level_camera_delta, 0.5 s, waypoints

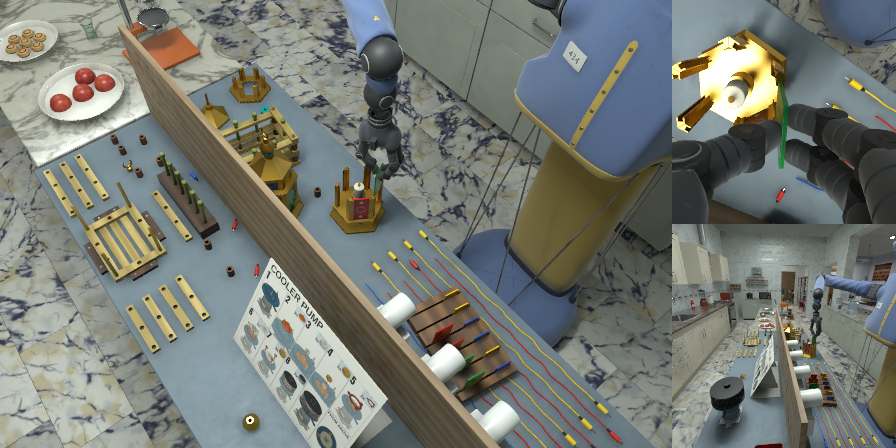R 116 1165 965, 6 100 -3, 92 -7 -40, 0, tips 0 -12 176, 15 10 178, -15 9 178. Base. Camera 2202, 0 83 56, 100 0 0

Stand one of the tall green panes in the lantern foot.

R500560500t500512495i500493497m500491496 B500500500
